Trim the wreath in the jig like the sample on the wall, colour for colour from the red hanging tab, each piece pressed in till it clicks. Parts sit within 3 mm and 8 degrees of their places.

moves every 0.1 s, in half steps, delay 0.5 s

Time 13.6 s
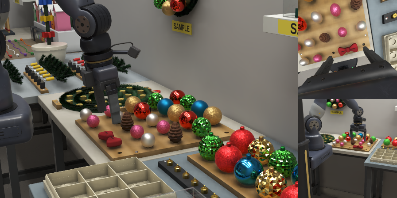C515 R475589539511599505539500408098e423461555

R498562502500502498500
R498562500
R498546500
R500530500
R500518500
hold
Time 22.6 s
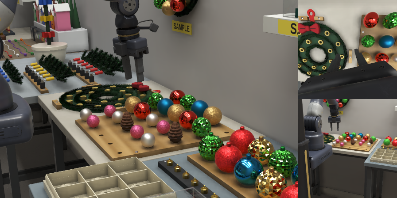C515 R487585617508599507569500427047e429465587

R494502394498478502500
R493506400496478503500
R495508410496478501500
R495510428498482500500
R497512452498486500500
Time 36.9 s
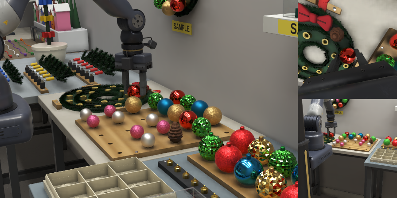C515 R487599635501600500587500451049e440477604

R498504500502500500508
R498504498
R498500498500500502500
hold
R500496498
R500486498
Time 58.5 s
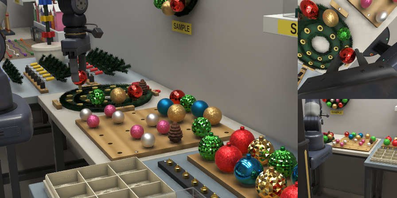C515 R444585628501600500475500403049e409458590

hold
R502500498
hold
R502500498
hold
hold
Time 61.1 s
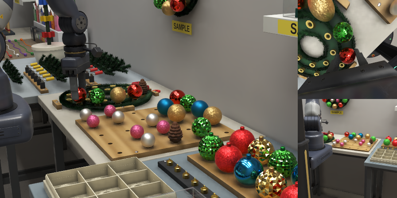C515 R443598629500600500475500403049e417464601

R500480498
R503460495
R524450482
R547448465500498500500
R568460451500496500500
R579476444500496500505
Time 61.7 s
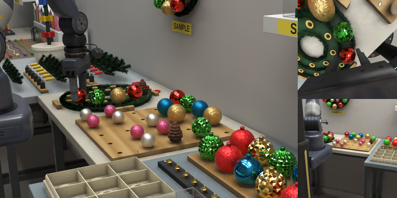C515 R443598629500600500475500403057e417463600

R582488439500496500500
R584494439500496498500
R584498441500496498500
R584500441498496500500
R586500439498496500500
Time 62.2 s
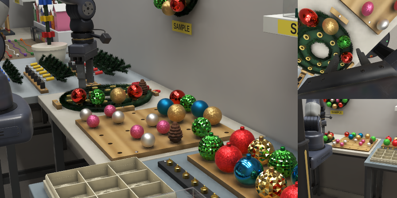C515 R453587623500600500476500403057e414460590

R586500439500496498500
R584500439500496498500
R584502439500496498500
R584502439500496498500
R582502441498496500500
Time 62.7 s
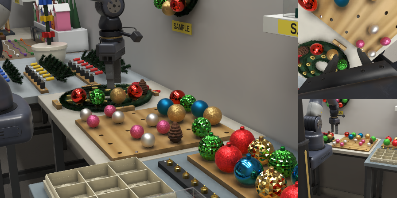C515 R476585606500600500480500402062e425462584

R577504444498496500500
R569508449500496498500
R555510459500496498500
R538512472
R520508487
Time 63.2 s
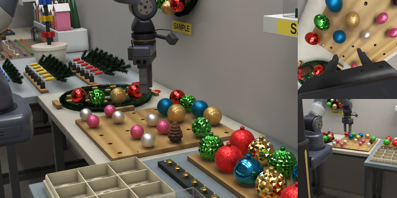C515 R499585589501600501484501401062e438468578

hold
hold
hold
hold
R498500498
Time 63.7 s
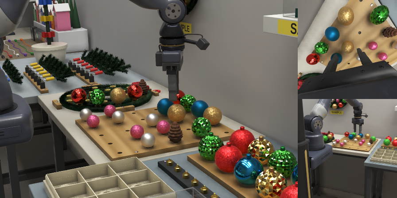C515 R517588576500600500487500401062e450477573

R498512498
R498536500500498500500
R498550500
R498546500
R500532498
R500518498
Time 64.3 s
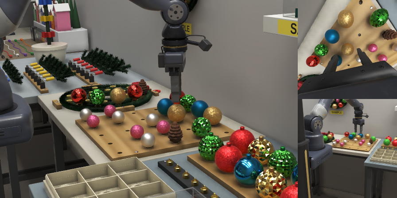C515 R517589576501600500487500401062e451477573

R498508500
R498502500
hold
R498498498500500500484
hold
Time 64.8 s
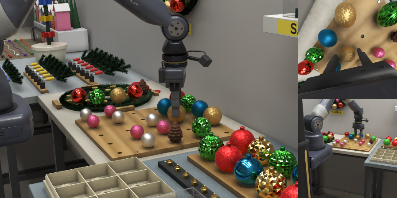C515 R517600576500600500488500401062e456482573

hold
hold
R500496500
R500478500
R496458501
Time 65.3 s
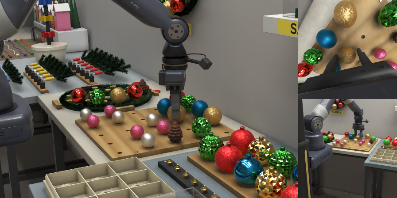C515 R517600576500600500488500401056e456482573

R485436510
R471426521
R451434536
R433450551
R422466560
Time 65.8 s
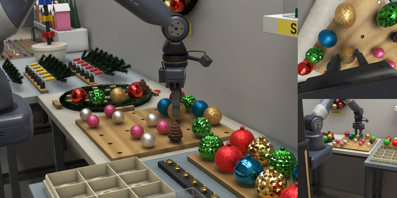C515 R517596576500600500488500401049e454480573

R420478561
R418488561
R416494563
R418498561
R418498561
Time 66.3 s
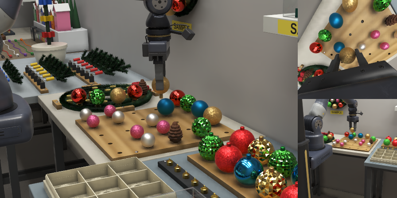C515 R503581588501600500488500401049e438468577

R418500563
R418500563
R418498563
R416498561
R416500561
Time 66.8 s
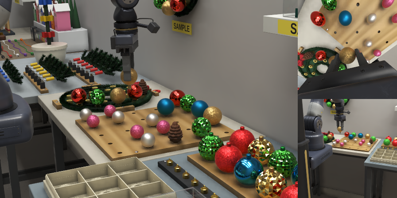C515 R483579603501600499488500401049e426462582

R418502563
R420506563
R420510563
R426518558
R435526550
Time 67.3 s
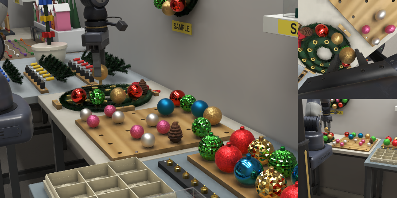C515 R457579623501600500488500401049e411458587

R454532533
R477532520
R491522507
hold
R500500498
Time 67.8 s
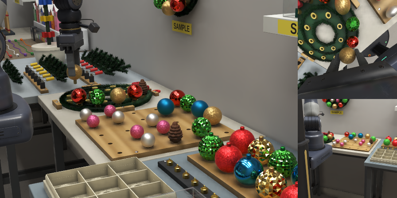C515 R436583639501600500488500401049e406459594

hold
R500502500
R500520500
R500540500
R500542498
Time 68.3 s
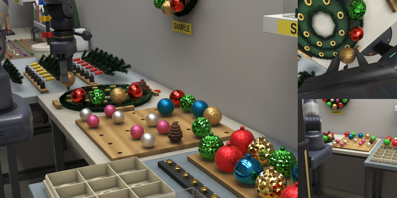C515 R433588642500600500488500401049e407460599

R500534498
R500528498
R500526498
R500516500
hold
R500498500
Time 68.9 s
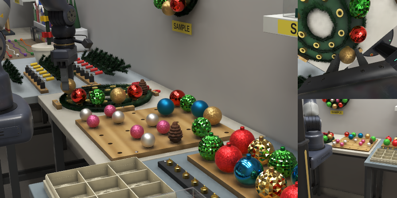C515 R433595642500600500488500401049e410463604

R500490498
R500488498
hold
hold
hold
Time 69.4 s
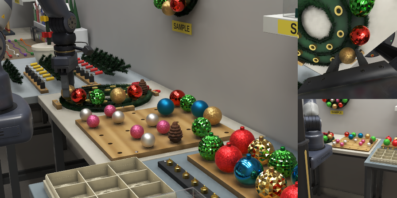C515 R433599642500600500488500401049e413465608

R500502498
R500506500500500500508
hold
hold
hold
R502496498
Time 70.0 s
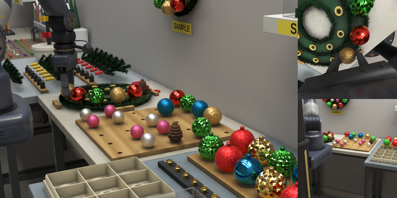C515 R433598642500600500488500401049e412465607

R502480498
R503460493
R521448477502496500500
R542448457500490500500
R558460441500486500500
R569476431500482500505
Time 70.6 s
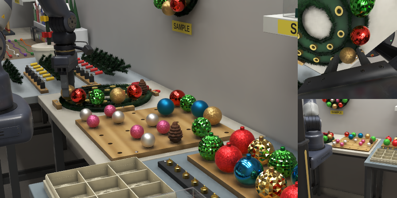C515 R433599642500600500488500401057e412465607

R572488425500480500500
R576494424500480498500
R576498424498480498500
R576500424498480498500
R576500424498480500500
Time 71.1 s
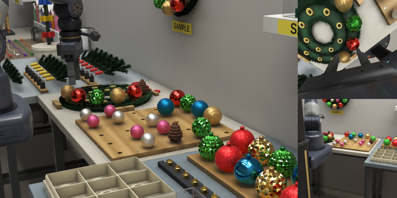C515 R443586632500600501496501400057e411459592

R574500424498480500500
R574500426500480498500
R576502424500480498500
R576502424498480498500
R576502426498480498500
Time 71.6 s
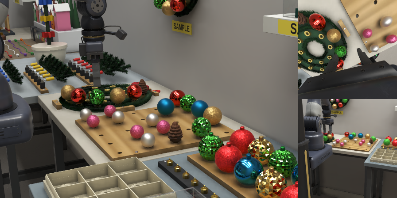C515 R464585611500600501515501401062e419460585

R574500426500480500500
R576500424500482500500
R574500426498482498500
R574500426498480498500
R574500426500480500500
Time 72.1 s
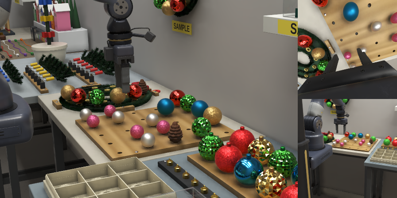C515 R482585593500600500532500405062e428463579

R574500424500480500500
R574502426500480498500
R572502428500482498500
R569504431498482498500
R561506436498482498500
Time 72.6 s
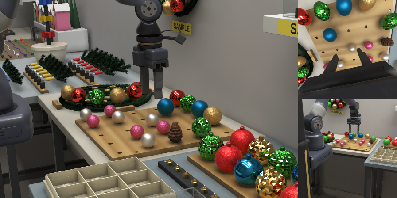C515 R503585572500600500549500413062e440469571

R547510452500484500500
R533512467500488500500
R516508483500494498500
hold
hold
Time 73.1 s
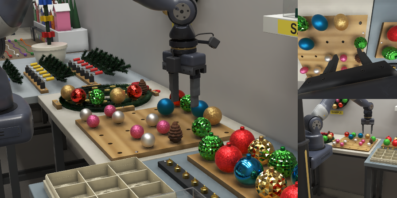C515 R525586550500600500566500425062e455482560

hold
hold
hold
hold
R496498503
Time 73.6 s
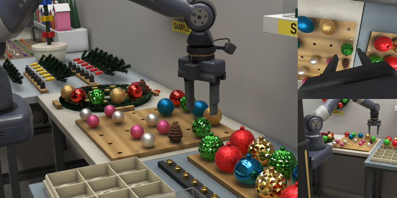C515 R531588544500600500571500430062e459487557

hold
R498498500
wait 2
R498524500
R498548500
R498550500
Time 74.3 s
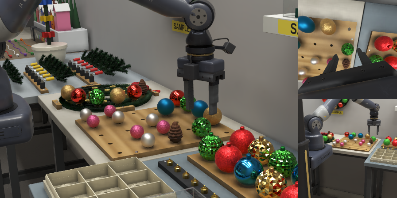C515 R531588545501600500571500430062e459486557

R500538500
R498526500
R498512500
R498504498
hold
hold
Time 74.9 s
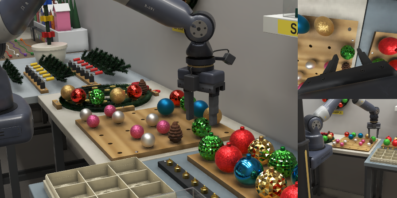C515 R531596544500600500571500430062e461490557

R498498500500500500484
hold
hold
hold
R498494500
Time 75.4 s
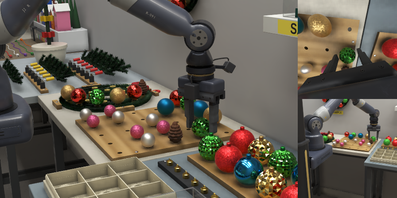C515 R531600544501600500571500430062e463492557

R498478500
R496458503
R488438512
R476426526
R458432545
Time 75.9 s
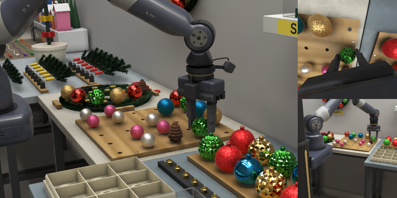C515 R531600544500600500571500430049e463492557

R444448561
R436466572
R432478575
R430488575
R430494575
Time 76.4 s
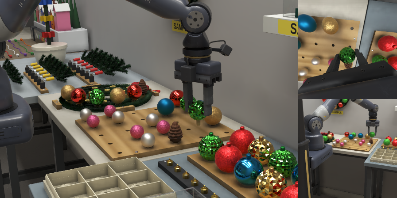C515 R527586548501600500571499430049e454481560

R431498577
R431498577
R431498577
R430498575
R432500575
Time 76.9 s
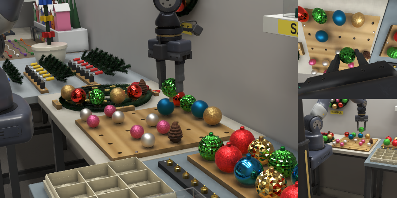C515 R509579569501600500571499430049e440469570

R432500575
R432498575
R430498575
R431500577
R433500577
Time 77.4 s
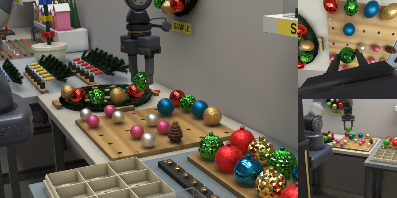C515 R490579590501600500571499430049e427462578

R432498575
R432498575
R432500575
R433500577
R433500577
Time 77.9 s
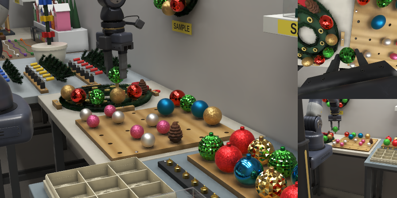C515 R472579612501600500571499430049e417459585

R433502577
R432506575
R434510575
R440518572
R447526563
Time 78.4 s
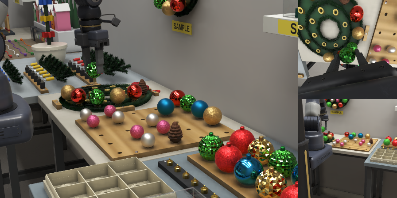C515 R455579631501600500571499430049e411459590

R462532544
R479532523
R493520509
hold
hold
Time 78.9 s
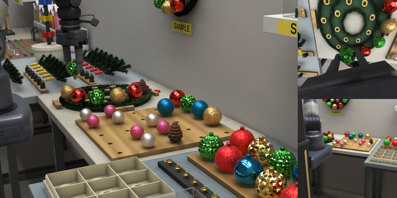C515 R436581651501600500571499430049e407461600

hold
hold
hold
hold
R501498496
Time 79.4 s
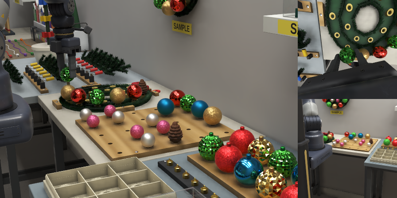C515 R430588658501600500571500430049e407464608

hold
R502500498
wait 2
R500520498
R498542498
R498544498
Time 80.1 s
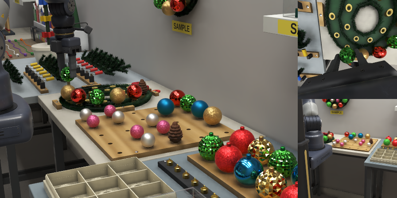C515 R431588658500600501571500430049e407464608

R500534498
R500528498
R500524498
R500516498
hold
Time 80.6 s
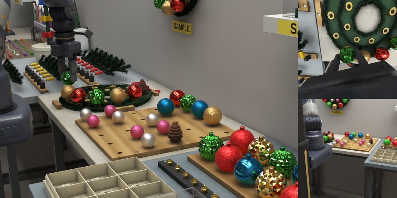C515 R431594658500600500571500430049e409467613

R500498498
R500490498
R502488498
hold
hold
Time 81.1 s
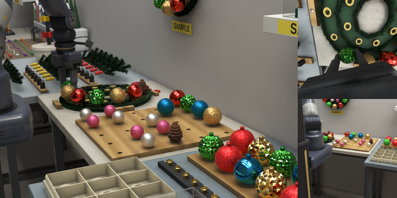C515 R430599658501600501571500430049e411469616

hold
R500502498
R500504498500498498510
R500502498500498498508
R500500498500500500500
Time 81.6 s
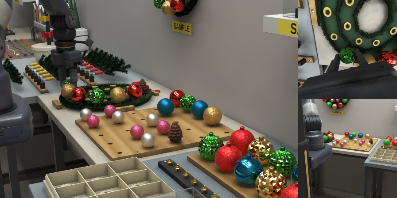C515 R431598658500600501571501430049e411469615

hold
R500496498
R500480498
R504460497
R523444489500500498500
R543440477499498496505
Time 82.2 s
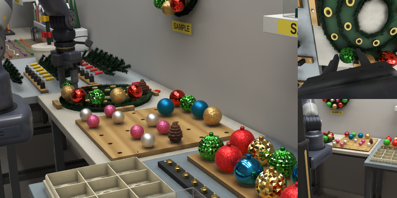C515 R431599658501600501571500430057e411469615

R566456466501496496500
R585476459503496493500
R592492456503496493500
R592498456503496493500
R592500456501498492500
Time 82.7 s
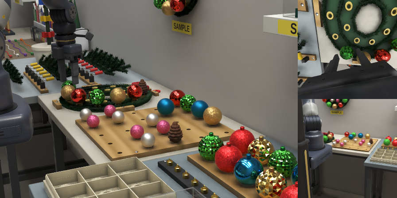C515 R434590657502600501571499430057e409464607

R592498456501498492500
R592500456503496491500
R592500456503496491500
R592500456501496492500
R592498456501496492500
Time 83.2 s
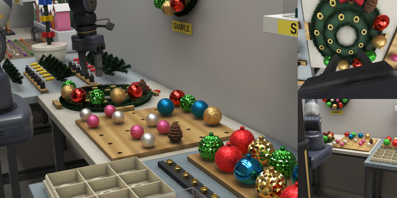C515 R455585647506600503574498433062e415463601

R590498456503496493500
R590500456503498493500
R592500456503498491500
R590500456501496492500
R587502459501496492500
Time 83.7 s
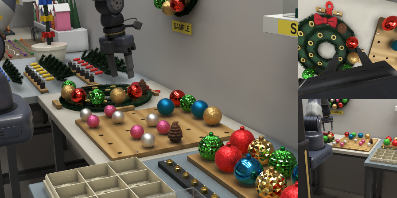C515 R481585635513599505576494435062e426466596

R577504462503496491500
R558510471
R539514480501498496500
R519510491
R504502497
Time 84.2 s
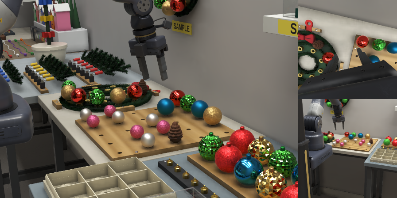C515 R506585623519598508577490438062e438471592

hold
hold
hold
hold
hold
